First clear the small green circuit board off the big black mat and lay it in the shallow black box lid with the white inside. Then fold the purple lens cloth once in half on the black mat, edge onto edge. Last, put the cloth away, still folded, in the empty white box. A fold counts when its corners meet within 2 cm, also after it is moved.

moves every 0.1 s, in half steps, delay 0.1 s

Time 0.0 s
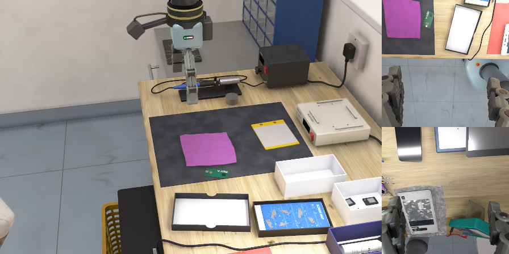C536 R576639282500600500514500401104e502607272 L494618447499600500514500401104e426522455

hold
L499498501
L500496506501504499500
L501494517501510496500
L502492530501518496500
L501492542501526493500
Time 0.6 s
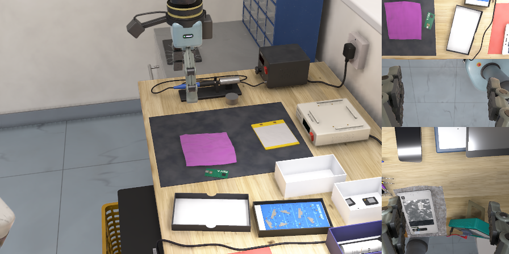C536 R576639282500600500514500401104e502607272 L495617450501600500508500400104e423524457

L500490552503534491500
R499498499 L498494561505538491500
L496496568508542491500
L496504571508548491500
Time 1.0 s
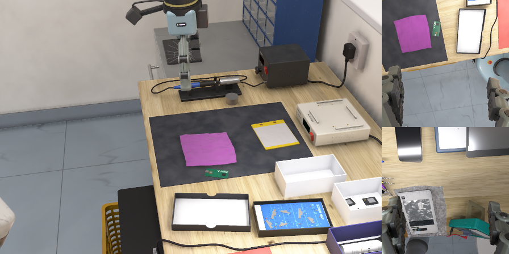C536 R576639282500600500514500401104e502607272 L495616462508600501482503402104e414536463

L494512571508552491500
L491524568508554494500
L491536563508556497500e474624514
L493546551507558498500e492630503
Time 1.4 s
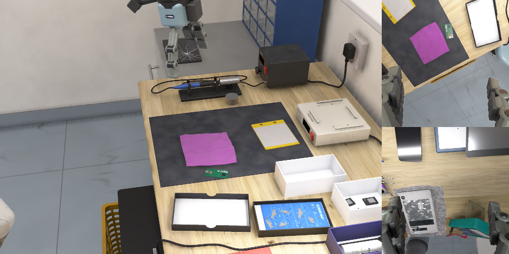C536 R576639282500600500514500401104e502607272 L494619474513599501451508413104e406558467

L498556537506560500500
L505562521504562501500
L510570504502562504500
L518572487499562504500
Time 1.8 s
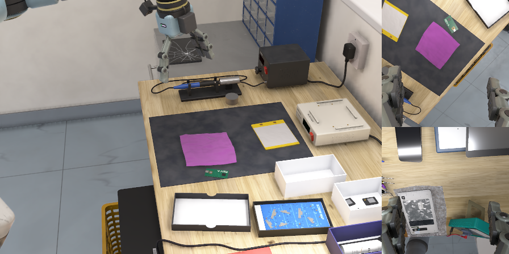C536 R576639282500600500514500401104e502607272 L494630481514599498420510441104e410585465

L526570472496562504500
L530562459494560503500
L534554449493558502500
L535546445493554502500
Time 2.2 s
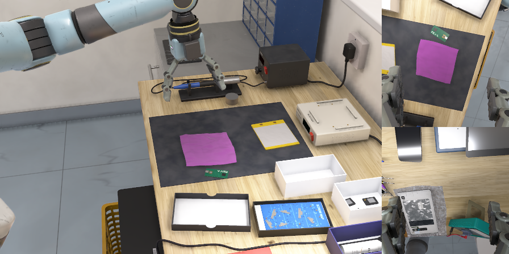C536 R576639282500600500514500401104e502607272 L500644475509599488401507484104e421604457

L534536447493548502500
L531526450493540502500
L526518458494532500500
L519514465496524502500
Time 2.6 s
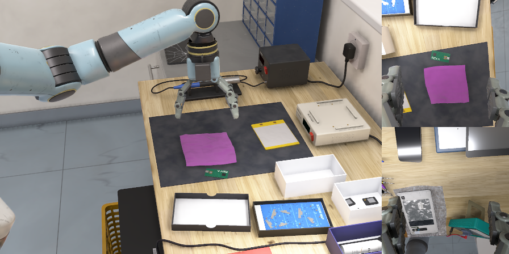C536 R576639282500600500514500401104e502607272 L506650466504598481401506511104e432613449

L512508478497516500500
L505502489
hold
L499500499500500500500
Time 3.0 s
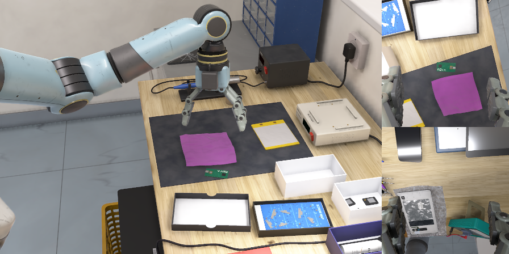C536 R576639282500600500514500401104e502607272 L508652462502598479402506520104e435615446

hold
hold
R500502500 L500500500
R499510501e500510500 L499508501e500508500
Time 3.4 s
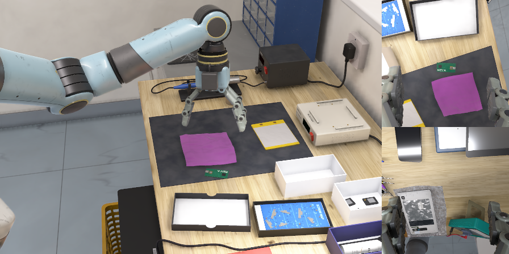C536 R576639282500600500514500401104e502607272 L508652462501598479402506521104e435615446

R497524500e500526500 L500524500e499524501
R499542499e500544500 L499540499e499538501
R500554500e500552500 L499552499e499546501
R500552500e500552500 L499552501e499548501
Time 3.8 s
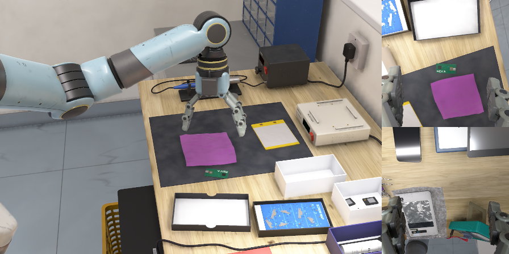C536 R576647282500600500514500401104e501614272 L508659462501598479402506520104e435622446

R500550500e501550501 L499550501e499546501
R500548500e503548500 L500544500e500544503
R500552500500500503500e503548500 L499542499e500542503
R499552499e503548500 L499540499e499542504
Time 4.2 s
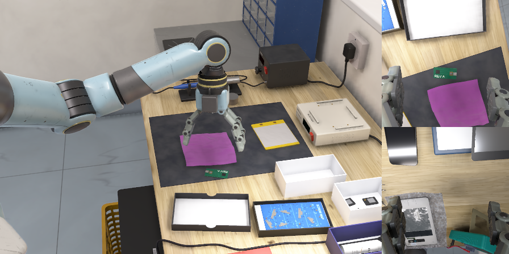C536 R576657282500600500514500401104e502624272 L508669462501598479402506520104e434631447

R499552499500500503500e503548500 L499538501e499542504
R499556499e501550501 L500540500500500500500e500542506
R497558500500500503500e501550501 L500540500e499542504
R497556500e501550501 L500540500e499542504
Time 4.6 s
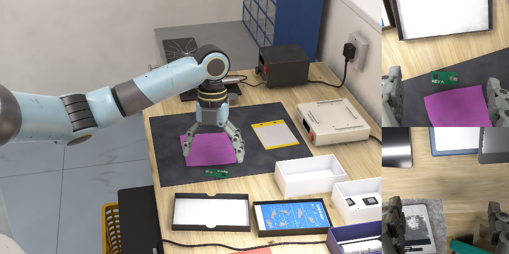C536 R576669282498600500514500401104e502635272 L508678462501598479402506521104e434639448

R497544500500500503500e504546501 L500530500e497538509
R499526499499500501500e506534503 L500516500e499526507
hold
R500496500
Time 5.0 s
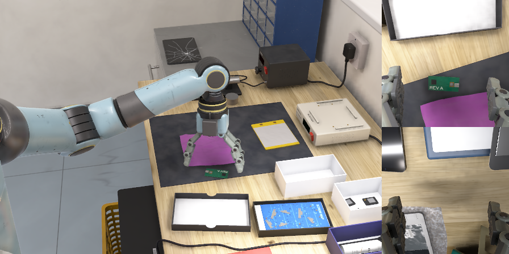C536 R576675282496600499514500401104e503642272 L508682462501598479402506520104e434644449

hold
hold
hold
L500510503500500500488
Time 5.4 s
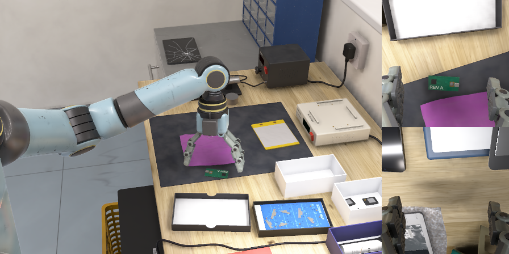C536 R576675282496600499514500401104e503641272 L508682462501598479402506520104e434644449

L502520504500500500472
L503530506501500501500
L504532507500500503470
L504532507
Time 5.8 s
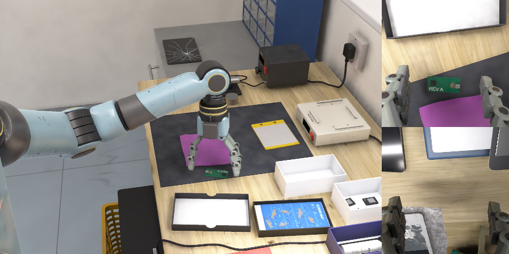C536 R576675282496600499514500401104e503641273 L509687463500598479402505521070e436646447

L503528506501500501500
L500524503
L499522501
L500522503500500500490
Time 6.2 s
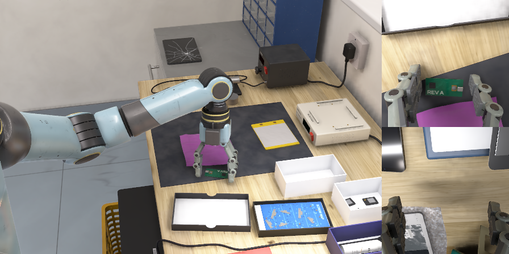C536 R576674282497600499514500401104e503641272 L509690464500598480402504521067e437647446

L500522503499500501490
L501522501499500501490
L499524501499500501490
L499524501499500501490
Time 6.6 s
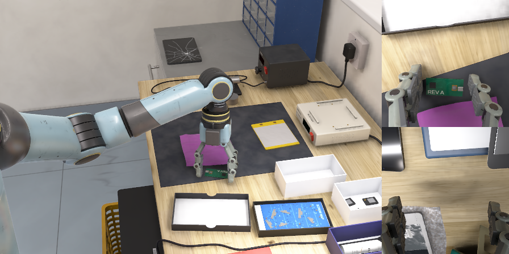C536 R576675282497600499514500401104e503641272 L510689464500598481402504521061e437647446

L496524502499500501490
hold
hold
hold
